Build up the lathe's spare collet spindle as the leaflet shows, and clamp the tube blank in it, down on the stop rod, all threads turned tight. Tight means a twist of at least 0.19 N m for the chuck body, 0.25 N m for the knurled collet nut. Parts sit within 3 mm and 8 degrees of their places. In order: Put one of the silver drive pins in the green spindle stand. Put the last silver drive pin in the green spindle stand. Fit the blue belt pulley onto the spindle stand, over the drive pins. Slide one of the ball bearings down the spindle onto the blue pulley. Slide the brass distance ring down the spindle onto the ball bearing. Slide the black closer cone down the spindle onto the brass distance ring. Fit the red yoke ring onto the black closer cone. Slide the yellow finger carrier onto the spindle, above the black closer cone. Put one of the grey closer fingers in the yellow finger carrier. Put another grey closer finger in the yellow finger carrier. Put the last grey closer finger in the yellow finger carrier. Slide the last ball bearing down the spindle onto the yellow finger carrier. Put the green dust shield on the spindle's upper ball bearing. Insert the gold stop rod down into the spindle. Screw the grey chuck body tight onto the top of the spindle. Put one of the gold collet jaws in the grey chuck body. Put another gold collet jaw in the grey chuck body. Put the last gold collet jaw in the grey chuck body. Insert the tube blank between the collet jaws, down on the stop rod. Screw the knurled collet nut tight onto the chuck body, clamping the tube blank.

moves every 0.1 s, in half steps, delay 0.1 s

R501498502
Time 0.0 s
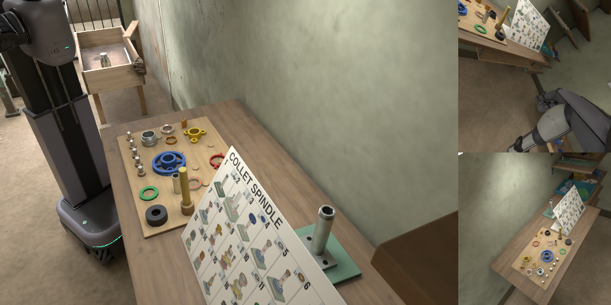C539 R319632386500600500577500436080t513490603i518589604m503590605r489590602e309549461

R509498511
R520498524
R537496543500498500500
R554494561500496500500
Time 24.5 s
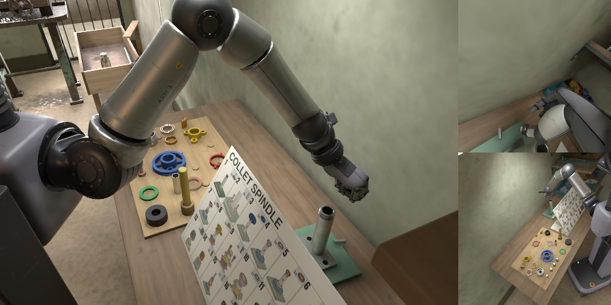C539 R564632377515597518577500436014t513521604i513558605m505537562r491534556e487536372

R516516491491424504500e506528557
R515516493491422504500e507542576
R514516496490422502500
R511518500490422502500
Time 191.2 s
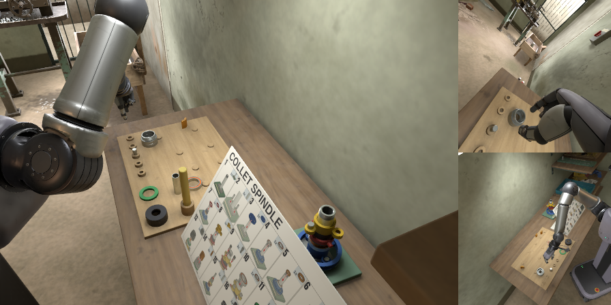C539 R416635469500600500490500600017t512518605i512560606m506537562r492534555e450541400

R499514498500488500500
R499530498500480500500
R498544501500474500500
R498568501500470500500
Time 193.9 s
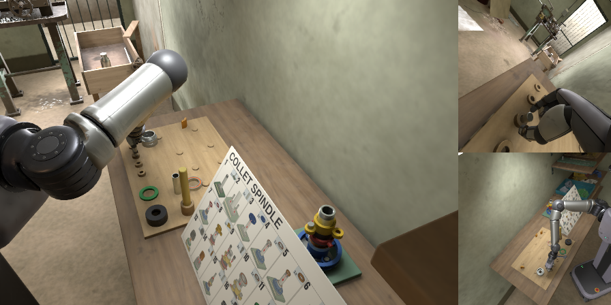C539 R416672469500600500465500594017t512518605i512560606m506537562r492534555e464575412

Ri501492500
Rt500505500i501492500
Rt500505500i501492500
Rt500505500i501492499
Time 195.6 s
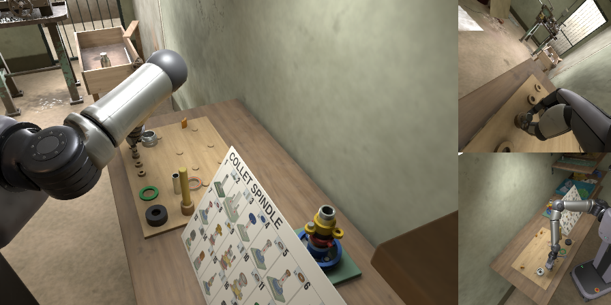C539 R416672469500600500465500594004t512526605i514548606m506537554r492534549e464575412

hold
R497486499t501507498i501492497m500501500r500501499
R499474498t501506499i501493498r500501500
R497458499t501505499i501494498m500500502r500500501
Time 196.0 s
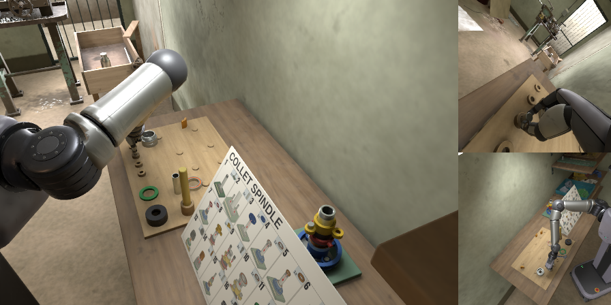C539 R415671469500600500465500594005t513526604i514548606m506537553r492536548e463575412

R497446499i500495499
R497420499t501505499m500499503r500499502
R497394499t500504499r500499502e472398471
R497374499i501495498m500500502e452376460
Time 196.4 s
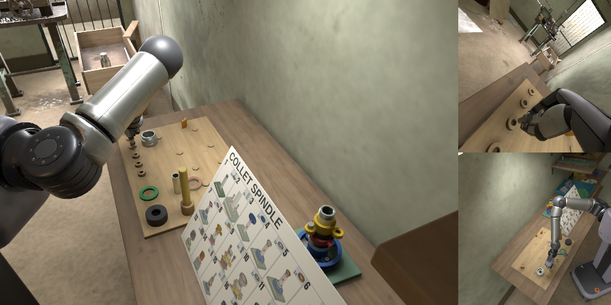C539 R415662469500600500465500594005t513525605i513549606m506537556r492535549e462567410

R497366497r500500502
R496364495m500500501
R497362499500500500500i500496499m500500501e300358434
R498360501e280386425
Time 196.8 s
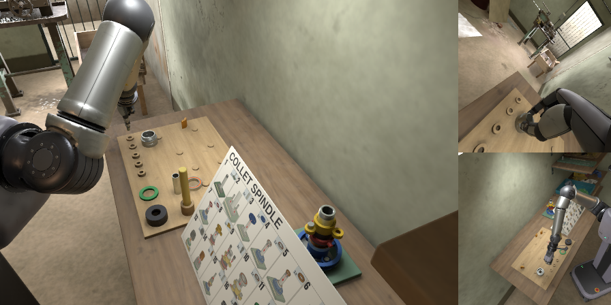C539 R415641468499600499464501593005t513525605i514548606m506537557r492535551e451546404

R501358502e312422422
R499358498m500500501e375448422
R501368497e431462430
R503406497e470476452
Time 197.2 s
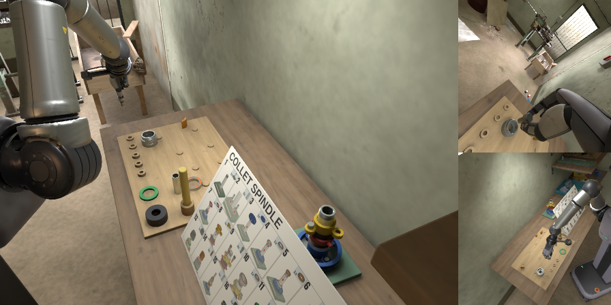C539 R415618469499600500465500594005t513525604i513549606m506537558r492535552e421530391

hold
hold
hold
hold
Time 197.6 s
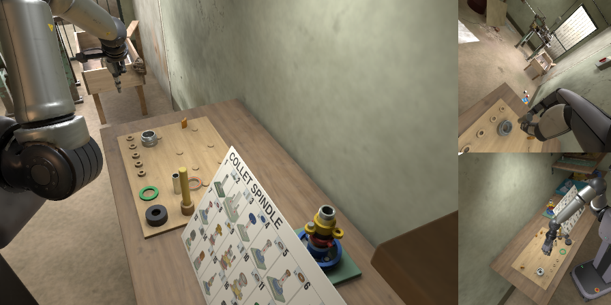C539 R416610469500600500465500594005t513525604i513549606m506537559r492535552e418527385

hold
R500498500
R512496501500504500500
R533494505500510500500
R562490507500516500500e508500503
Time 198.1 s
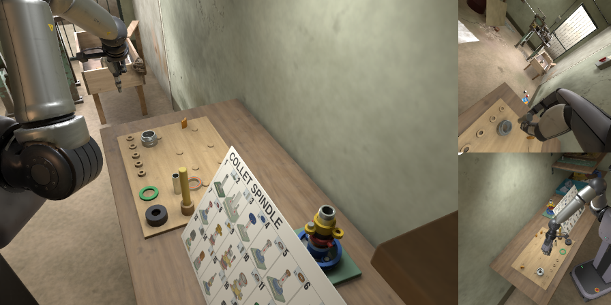C539 R416609469500600499466500594005t513525604i513549606m506537559r492535552e418527385

R595488508500524500500e512502508
R630486506502532499500e517504510
R663486497502538499500e528504514
R695486485501546497500e538506516
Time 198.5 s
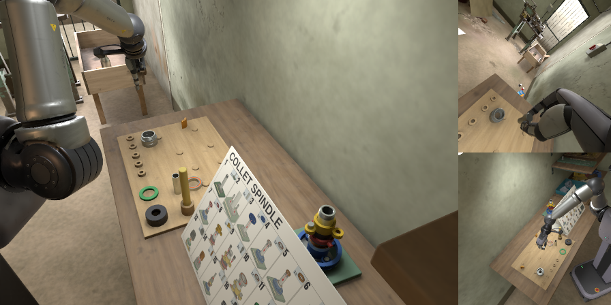C539 R432608470499600500479500598005t513525604i513549606m506537559r492535552e420527387

R723492464499554498500e550508519
R747498440499560498500e561510519
R764506409500566500500e574512518
R771512375500570500500e583516513
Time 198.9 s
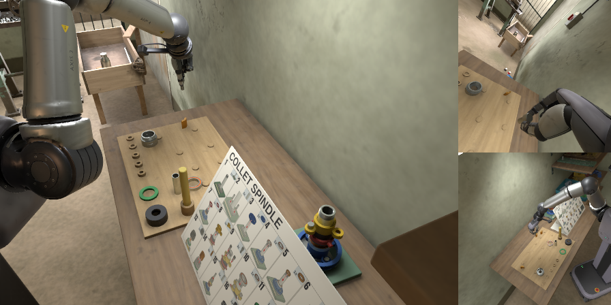C539 R468607465499600500509500600005t513525604i513549606m506537559r492535552e427528389

R769520338499572498500e591518508
R757522306499572498500e597522501
R734522279498572496500e600524493
R706520264498568496500e596526485
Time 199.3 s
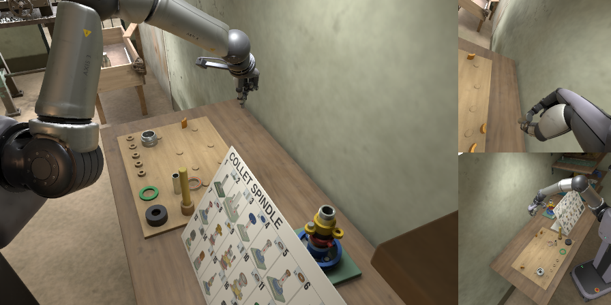C539 R512610440498600501546500589005t513525604i513549606m506537559r492535552e442531391

R673514259498564496500e591526479
R638508263499558498500e583526474
R605500280499550498500e573524472
R577496304499542498500e562522472
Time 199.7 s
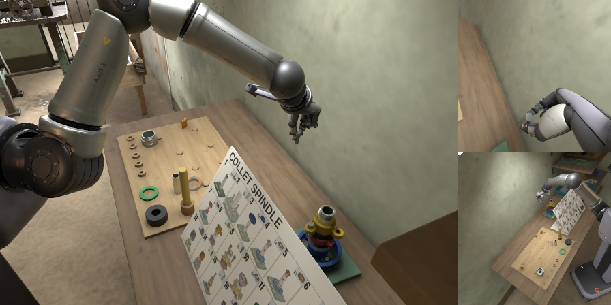C539 R540612402499600501574500567005t513525604i513549606m506537559r492535552e457535388

R554492336497536499500e550520475
R536490370497528499500e540516478
R521490405497520499500t499504499r500499501e528512483
R511494442499512498500e519508489
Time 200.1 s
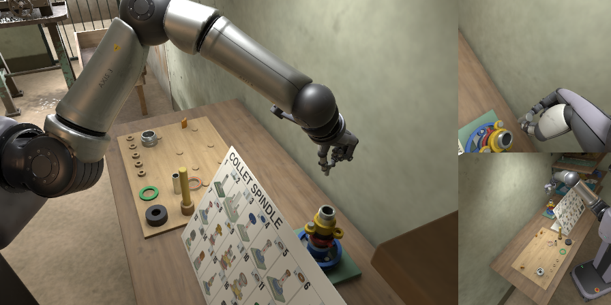C539 R550611375499600500586500552005t513525604i513549606m506537559r492535552e466538383

R505496472
hold
hold
hold
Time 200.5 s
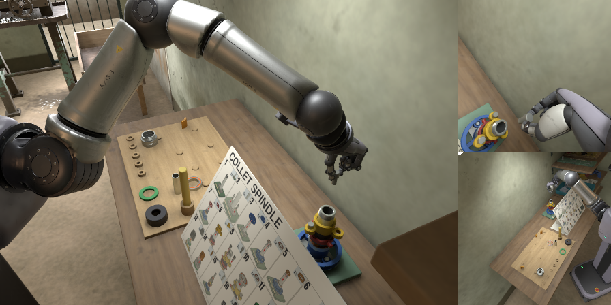C539 R551611370500600500587500548005t512525604i513549606m506537559r492534552e468539382

hold
hold
hold
R496498502
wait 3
R502512495500496500500
R510528489500492500500
R523548479500486500500
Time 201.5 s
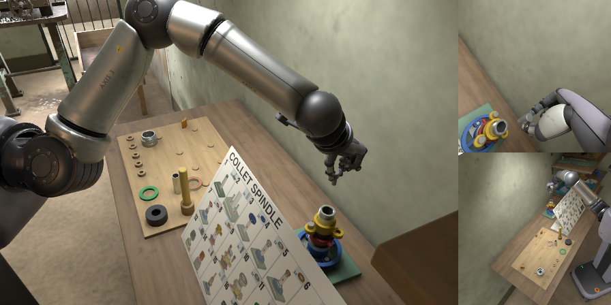C539 R551612370500600500587500549005t512525604i513549606m506537559r492534552e468539382

R532564473500482500500
R535582471500476500500t502503500
R532594473500474500500e569556448
R519594483500476500500e559554456
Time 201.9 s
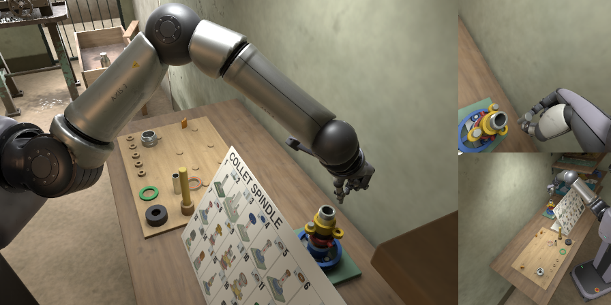C539 R556623366500600500581500558005t512525605i513548606m506537559r492534552e476543375

R506586493500480500500e544546467
R497568499t500504499e530534478
R495550502
R495528502
